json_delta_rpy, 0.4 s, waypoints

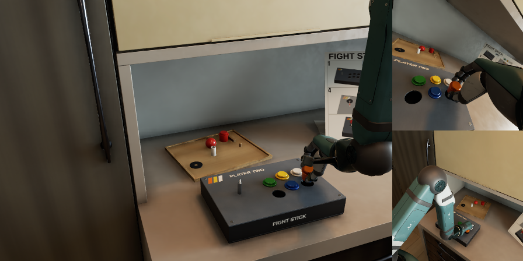R 474 -244 88, 42 -6 -91, 63 -70 34, 25, tips 15 26 124, 24 66 125, 7 65 125. Camera 78 362 519, 73 -53 -42, -60 -80 -4

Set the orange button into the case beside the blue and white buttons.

{"arm": {"position": {"x": -0.2, "y": -0.2, "z": -7.7}, "rotation": {"roll": -0.9, "pitch": 0.0, "yaw": 0.6}, "grip": 0.11, "thumb": {"thumb_x": 0.9, "thumb_y": 6.5, "thumb_z": -1.1}, "index": {"index_x": -0.8, "index_y": -3.2, "index_z": -0.7}, "middle": {"middle_x": -0.1, "middle_y": -2.1, "middle_z": -0.5}}}
